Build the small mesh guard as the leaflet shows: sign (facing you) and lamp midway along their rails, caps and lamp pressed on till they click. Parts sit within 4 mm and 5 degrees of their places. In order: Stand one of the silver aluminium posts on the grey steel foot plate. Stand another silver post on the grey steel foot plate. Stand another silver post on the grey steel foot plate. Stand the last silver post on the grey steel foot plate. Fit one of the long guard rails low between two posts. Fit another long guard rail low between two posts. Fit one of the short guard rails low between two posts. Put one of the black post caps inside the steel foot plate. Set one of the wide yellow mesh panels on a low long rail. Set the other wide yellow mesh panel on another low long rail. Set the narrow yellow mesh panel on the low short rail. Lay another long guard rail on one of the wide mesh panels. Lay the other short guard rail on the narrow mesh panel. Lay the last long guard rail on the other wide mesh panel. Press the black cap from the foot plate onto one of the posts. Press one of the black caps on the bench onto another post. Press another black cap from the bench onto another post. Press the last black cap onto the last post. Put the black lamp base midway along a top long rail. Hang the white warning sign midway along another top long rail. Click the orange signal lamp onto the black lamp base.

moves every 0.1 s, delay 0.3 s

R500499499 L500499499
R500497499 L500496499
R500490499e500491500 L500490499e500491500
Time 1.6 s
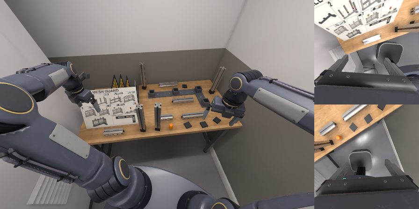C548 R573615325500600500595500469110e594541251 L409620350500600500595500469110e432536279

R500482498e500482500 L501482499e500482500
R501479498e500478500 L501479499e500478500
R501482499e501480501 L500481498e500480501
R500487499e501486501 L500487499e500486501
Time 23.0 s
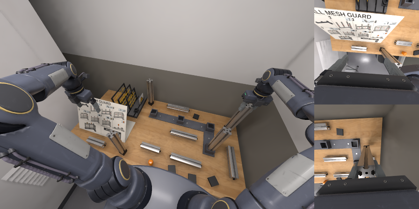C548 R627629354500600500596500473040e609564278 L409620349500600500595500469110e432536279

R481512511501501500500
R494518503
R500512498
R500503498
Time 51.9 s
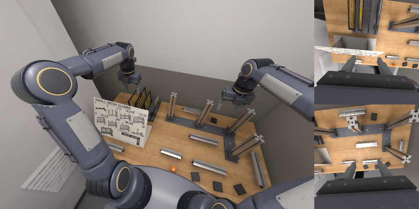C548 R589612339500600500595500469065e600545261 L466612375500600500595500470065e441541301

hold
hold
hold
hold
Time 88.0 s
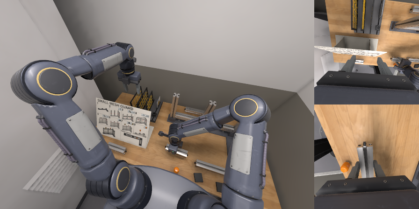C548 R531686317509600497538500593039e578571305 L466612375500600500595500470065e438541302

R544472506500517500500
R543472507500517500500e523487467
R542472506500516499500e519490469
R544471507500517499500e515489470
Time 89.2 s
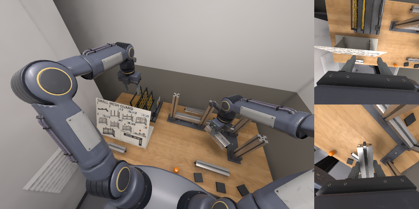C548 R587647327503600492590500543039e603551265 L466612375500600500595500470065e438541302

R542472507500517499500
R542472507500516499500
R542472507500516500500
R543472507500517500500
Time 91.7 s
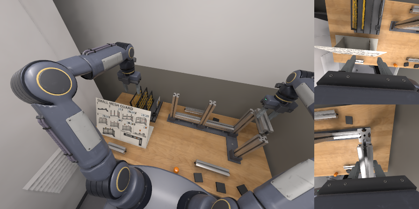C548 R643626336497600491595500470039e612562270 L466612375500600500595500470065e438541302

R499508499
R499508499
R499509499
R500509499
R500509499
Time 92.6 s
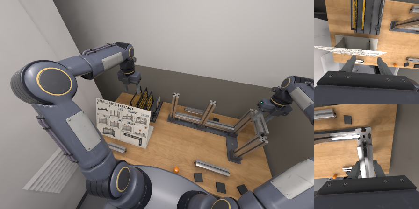C548 R643633336497600491595500469039e613563271 L466612375500600500595500470065e438541302

hold
R499513499
R499527499
R500535499
R500535499
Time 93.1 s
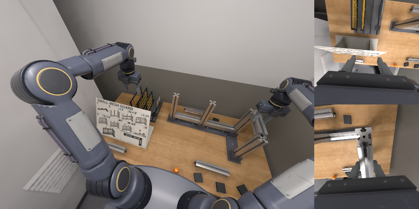C548 R643635337497600491595500469039e613564271 L466612375500600500595500470065e438541302

R499537499
R498536499
R499535499
R499535499e509519507
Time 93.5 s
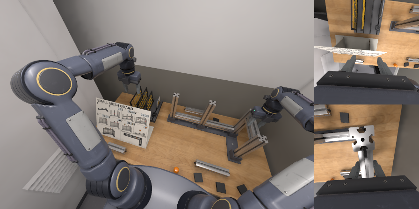C548 R643649337497600491595500469039e616568272 L466612375500600500595500470065e438541302

R499534499
R499532499
R499526499
R499522499
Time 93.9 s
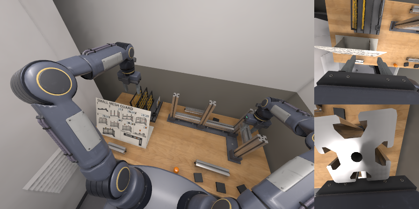C548 R643665337497600491595500469039e619574275 L466612375500600500595500470065e438541302

R499521499
R499521500500500500500
R499519499
R499517499
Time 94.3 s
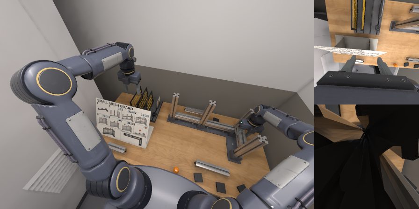C548 R643678336497600491595500469039e621581278 L466612375500600500595500470065e438541302

R499514499
R499511499
R499508499
hold
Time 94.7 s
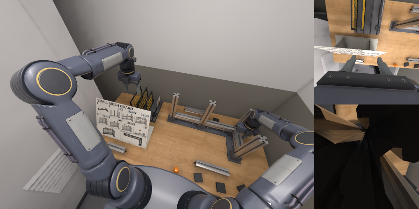C548 R643687337497600491595500469039e622586280 L466612375500600500595500470065e438541302

hold
hold
R499503498500500500521
hold
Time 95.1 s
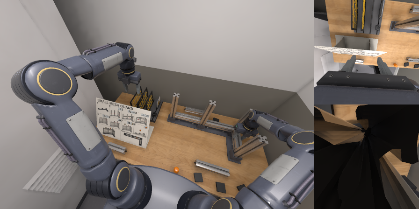C548 R644690337497600491595500469039e623588281 L466612375500600500595500470065e438541302

hold
hold
hold
hold
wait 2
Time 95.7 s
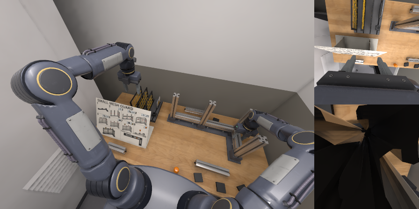C548 R644690337497600491595500469050e622588281 L466612375500600500595500470065e438541302

R499500499
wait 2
R500481499
R500462499
R500446500
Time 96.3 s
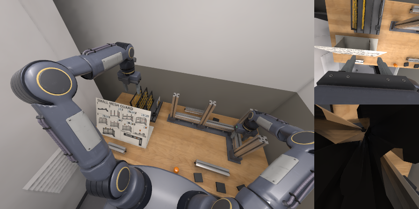C548 R643691337497599490595500469060e622588281 L466612375500600500595500470065e438541302

R499442500e494473487
R499440500
R500443499
R500444500 L500500500
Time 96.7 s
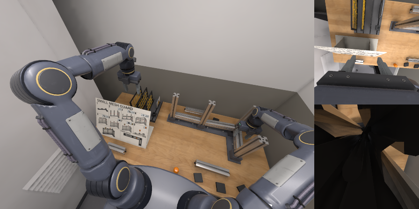C548 R643678336497599490595500469060e620580278 L466612374500600500595500470065e437541301

R498444497
R495449485
R491455474
R491466471
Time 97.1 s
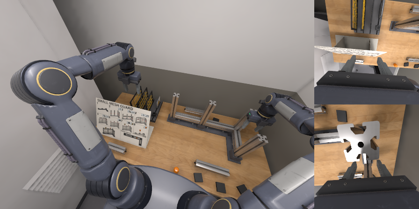C548 R643653337497600491595500469060e617569273 L466612375500600500595500470065e438541302

R492475476
R495488487
hold
hold
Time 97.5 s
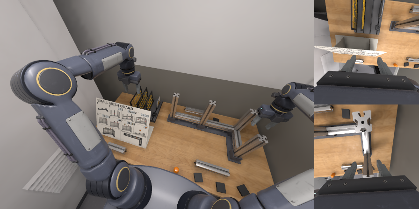C548 R641634328497600491595500469060e612557263 L466612375500600500595500470065e438541302

R500500499
hold
hold
B504498500
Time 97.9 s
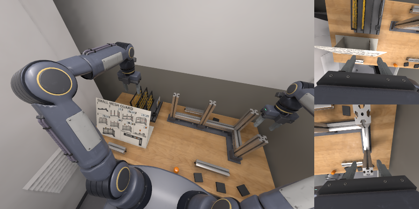C548 R639631325497600491595500469060e610555260 L466612375500600500595500470065e438541302

B515492500
B528485500
B537481500
B539480500
B532483500
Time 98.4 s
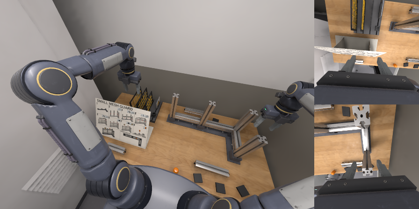C548 R640630325497600491595500469060e612555261 L467612375500600500595500470065e439541304

B519490500
hold
hold
hold
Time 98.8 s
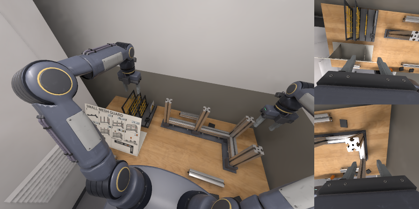C549 R639631325497599490595500469060e609555259 L466612374500600500595500470065e437541301

hold
hold
hold
hold
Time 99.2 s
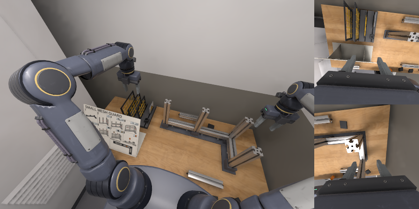C548 R640630325497600491595500469060e611555260 L466612375500600500595500470065e438541302

R491497513501502500510
R482496530502503499500
R476494540502504499500
R475493542502504499500
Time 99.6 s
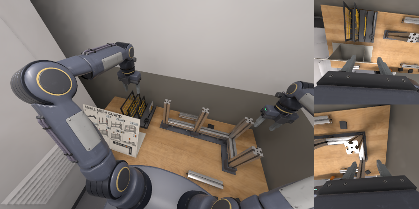C548 R639631325497600491595500469060e610555260 L466612375500600500595500470065e438541302

R474493544503504499500
R474494544503505499500
R475495543503505499500
R475499542503504499500
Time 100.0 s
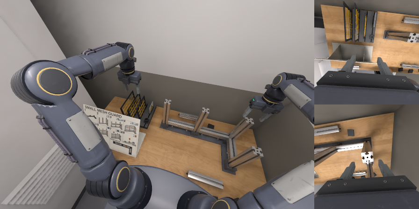C548 R631629341498600493593500464070e608558270 L466612375500600500595500470065e438541302

R478514536503504499500
R484530528502503499500
R490541518502502499500
R494546510
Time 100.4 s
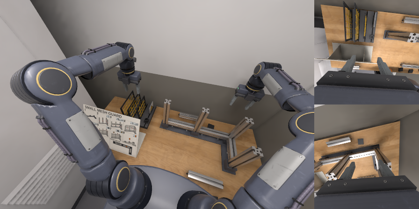C548 R620627360499600497590500457070e603564285 L466612375500600500595500470065e438541302

R497550504e507520509
R499549501e508521508
R499551499e508522508
R500549499
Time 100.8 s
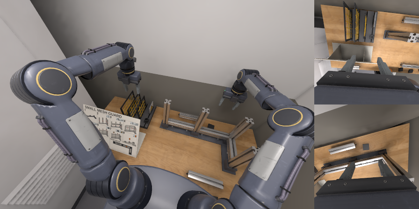C548 R614644370500600499589500454070e601572293 L466612374500600500595500470065e438541302

R500551499
R500551499
R500549499
R500548499
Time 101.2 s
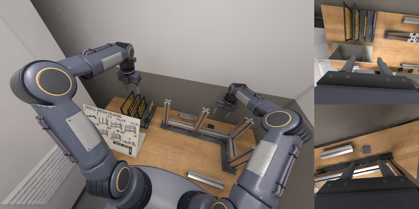C548 R614666370500600500589500454070e605581297 L466612374500600500595500470065e438541302

R499539499
R500529499
R500515499
hold
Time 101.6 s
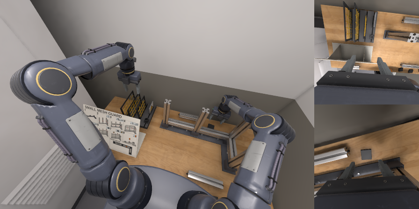C548 R614689370500600500589500454070e605593301 L466612374500600500595500470065e438541302

hold
hold
hold
R500513499
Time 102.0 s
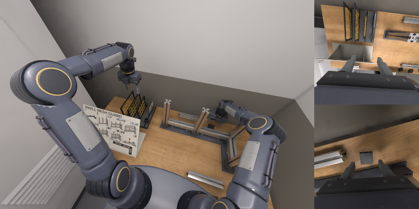C548 R614697370500600500589500454070e605598303 L466612374500600500595500470065e438541302

R500527499500501500500
R500530499
R500522499
R500512499
hold
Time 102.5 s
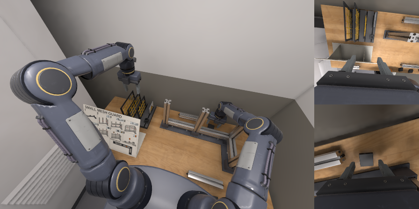C548 R614703370500600500589500454070e605603304 L466612374500600500595500470065e438541302

hold
R499499499500500500460
R499499499500500500460
R500499499500500500460
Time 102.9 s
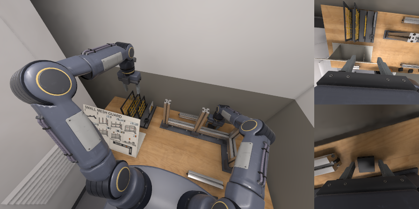C548 R614709370500600500589500454070e604607305 L466612374500600500595500470065e438541302

R500499499500500500460
R500499499500500500460
R500499499500500500490
R500499499501500500490
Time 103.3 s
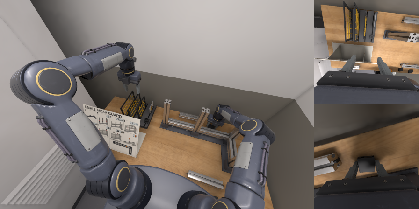C548 R614709370500600500589500454047e604607305 L466612374500600500595500470065e438541302

R499499499501500500490
hold
hold
hold
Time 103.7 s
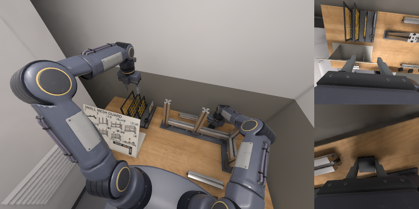C548 R614709370500600500589500454047e604607305 L466612374500600500595500470065e438541302

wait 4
R501499500
hold
hold
hold
R499483499
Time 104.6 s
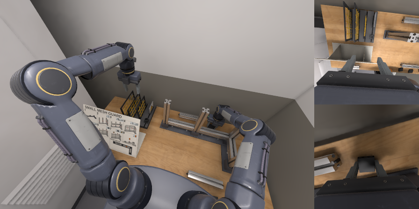C548 R614709370500600500589500454047e604607305 L466612374500600500595500470065e438541302

R499466498e505478493
R499454497
R499452494499499500500
R496451488
R494453480500499500500
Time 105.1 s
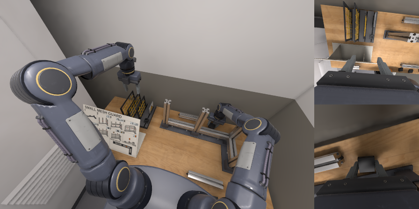C548 R614702370500600501589500454047e605602303 L466612374500600500595500470065e438541302

R491464469500498500500
R488477459499497501500
R486491453499497501500
R485502451500496500500
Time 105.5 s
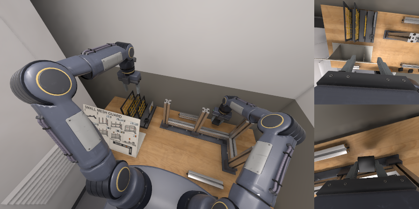C548 R613681365501600501589500455047e607584296 L466612374500600500595500470065e438541302

R483509452500496500500e504481478
R480511454499497500500
R475512457499497500500
R468512463500496501500
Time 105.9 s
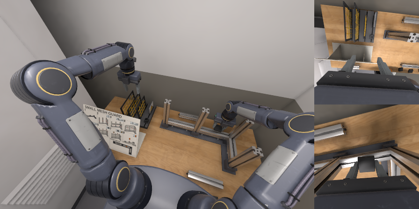C548 R607676347501600501591500459047e608569284 L466612375500600500595500470065e438541302

R461512475500496500500
R457515488500496500500
R464526496500497500500
R475539499500498500500
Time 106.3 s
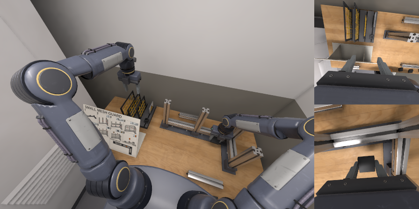C548 R596682328500600500593500464047e606562279 L466612375500600500595500470065e438541302

R486546500e491533535
R494545500e494533529
R499533499e495525520
R500521499e496516513
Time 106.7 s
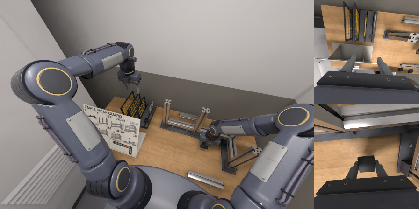C548 R581693326501600500595500468047e599567291 L466612375500600500595500470065e438541302

R500509499e498508506
R500502499e499503502
R500500499500500500500e499501501
hold
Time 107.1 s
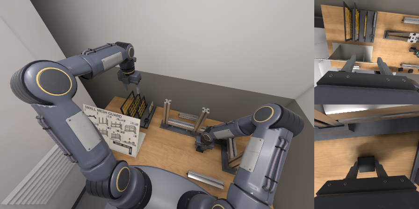C548 R579709326500600500595500469047e597578300 L466612375500600500595500470065e438541302

hold
R500500500500500500523
hold
hold
